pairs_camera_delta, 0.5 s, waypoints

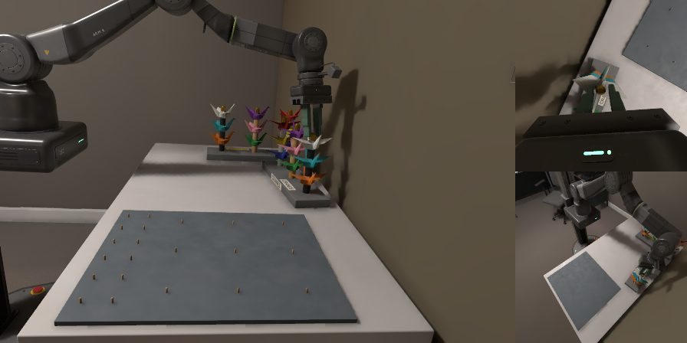R 146 -105 964, 5 99 14, -78 13 -61, 27. Base. Camera 381, 7 -95 -31

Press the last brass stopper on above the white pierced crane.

position x=+2 y=-29 z=-9 rotation rx=+0.3 ry=+0.0 rz=+0.1 grip=+40 | base forward=-1 left=+0 turn_left=+0.0
